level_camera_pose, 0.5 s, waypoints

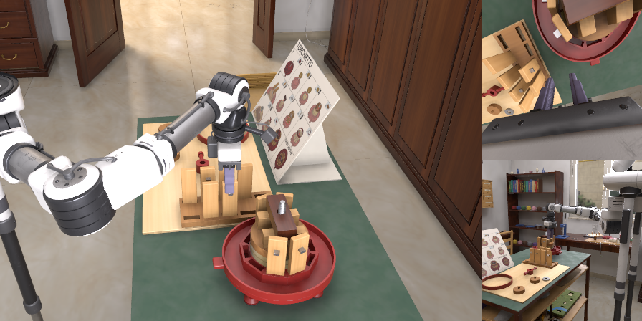R -13 666 895, 1 100 0, 4 0 -100, 28. Base. Camera 858, 1 56 83, 100 -2 0
R497666474501600500504500400028 B500500500

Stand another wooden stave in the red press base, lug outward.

R485673495500600501515501401028
